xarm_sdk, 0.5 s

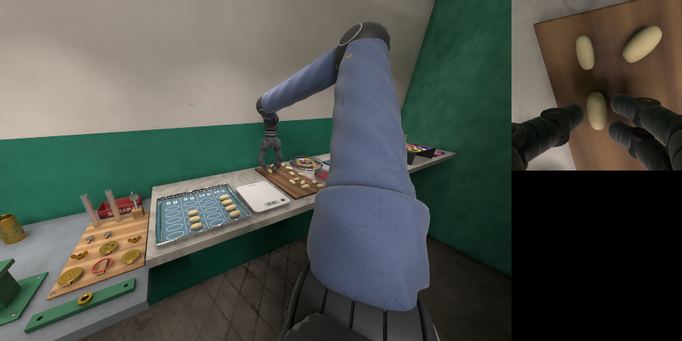R 544 -885 48, -1 0 -100, -70 -71 1, 25, tips 0 -25 177, 15 24 178, -15 23 178. Base. Head -56 22. Camera 105 -85 407, 51 -77 -38, -83 -56 0
arm.set_servo_cartesian([544.2, -884.5, 48.2, 179.6, 0.2, -44.7])
arm.set_gripper_position(142)
arm.move_thumb(0.0, -24.5, 177.0)
arm.move_index(15.2, 23.6, 178.3)
arm.move_middle(-15.2, 23.3, 178.3)
base.move(0.0, 0.0, 0.0)
head.move(-56.2, 22.2)

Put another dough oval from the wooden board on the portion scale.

arm.set_servo_cartesian([544.2, -884.0, 41.1, 179.7, 0.1, -44.6])
arm.set_gripper_position(111)
arm.move_thumb(0.0, -19.5, 176.9)
arm.move_index(15.2, 18.6, 178.3)
arm.move_middle(-15.2, 18.3, 178.3)
